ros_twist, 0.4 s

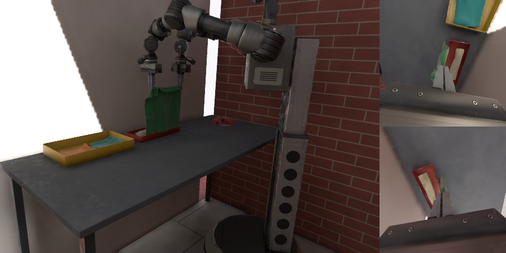R 493 -146 299, 1 3 -100, -86 51 0, 2. L 601 42 299, -2 -3 -100, 86 -50 0, 1. Base. Camera 178 1352 448, 16 -96 -25, -98 -17 4

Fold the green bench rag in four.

right_twist: {linear: {x: 0.024, y: -0.016, z: -0.005}, angular: {x: 0.00, y: 0.00, z: 0.00}}
right_gripper: {position: 0.000}
left_twist: {linear: {x: 0.026, y: -0.015, z: -0.002}, angular: {x: 0.00, y: 0.00, z: 0.00}}
left_gripper: {position: 0.000}
cmd_vel: {linear: {x: 0.000, y: 0.000}, angular: {z: 0.000}}
